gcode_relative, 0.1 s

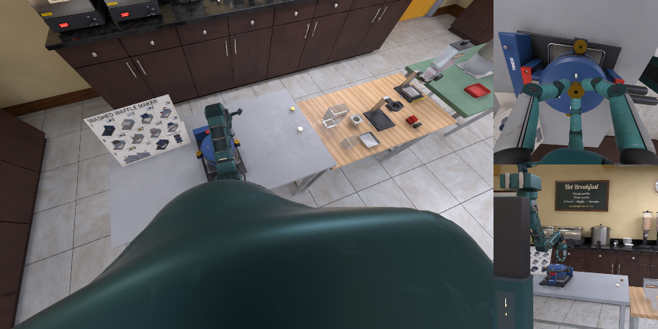R 590 -59 213, 0 0 -100, -95 32 0, 20, tips 0 -18 151, 16 9 152, -16 9 151. Base. Camera 89 -19 901, 41 -13 -90, -30 -95 0

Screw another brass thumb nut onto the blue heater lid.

G91 G1 X-0.2 Y-0.4 Z-7.7 A0.2 B-0.3 C0.0 S5.2
